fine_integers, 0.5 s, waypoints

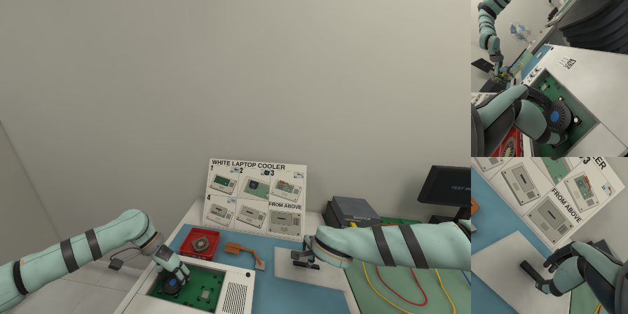R 560 -185 48, 1 0 -100, 99 -14 1, 24, tips 13 21 104, 18 58 105, 3 57 105. L 475 222 33, 0 -1 -100, 14 99 -1, 50, tips 13 -7 105, 17 -70 105, 3 -70 105. Base. Camera 168 8 541, 93 8 -35, 8 -100 -1
56032,-18451,4839,23595,20581,164,2364,1271,2135,10443,1803,5772,10541,294,5745,10478,47460,22184,3302,-2210,-31321,142,5019,1327,-750,10461,1728,-7013,10538,339,-7045,10524,0,0,0

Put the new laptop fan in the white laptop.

56036,-18456,4839,23596,20580,162,2353,1286,2133,10448,1798,5803,10542,297,5810,10476,47415,22077,3072,-2202,-31320,140,5395,1324,-485,10463,1734,-7194,10547,324,-7224,10556,8,0,-2
